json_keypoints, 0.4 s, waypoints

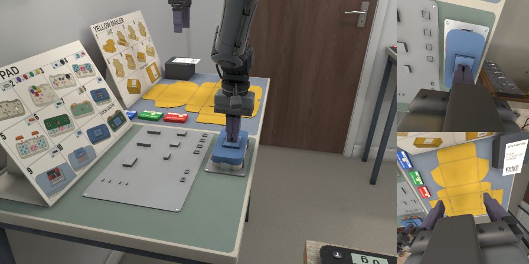R 370 -269 257, 0 0 -100, 0 -100 0, 94. L 107 172 58, 0 0 -100, -100 3 0, 5. Base. Camera 9 964 470, 21 -87 -45, -97 -24 0
{"right": {"points": [369.6, -268.6, 377.2, 369.6, -211.6, 257.2, 369.6, -325.6, 257.2]}, "left": {"points": [107.4, 172.8, 177.5, 94.4, 172.8, 57.6, 119.7, 172.1, 57.5]}, "base": [0.0, 0.0, 0.000]}

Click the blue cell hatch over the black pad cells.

{"right": {"points": [369.9, -268.2, 376.7, 369.9, -211.2, 256.7, 369.9, -325.2, 256.7]}, "left": {"points": [107.1, 174.0, 178.0, 86.5, 174.3, 58.1, 126.8, 173.2, 57.9]}, "base": [0.0, 0.1, 0.000]}
